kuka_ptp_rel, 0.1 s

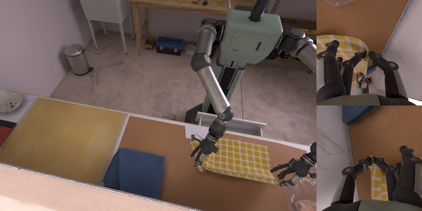R joints 96 8 -126 60 -55 -22 -28, 801 -175 965, 63 -30 -72, -76 -1 -65, 0, tips 0 -1 144, 23 78 145, 0 10 148, -23 77 145. L joints 88 39 -107 60 -31 17 -66, 800 251 971, 52 -43 -74, 82 1 57, 0, tips 0 8 145, 23 -77 145, 0 -8 148, -23 -77 146. Torso joints 787. Base. Camera 1230 -285 1979, -59 -14 -79, -23 97 1

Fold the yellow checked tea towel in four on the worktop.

R: PTP_REL {A1 -0.14, A2 0.07, A3 -0.20, A4 -0.16, A5 0.13, A6 -0.31, A7 0.01}
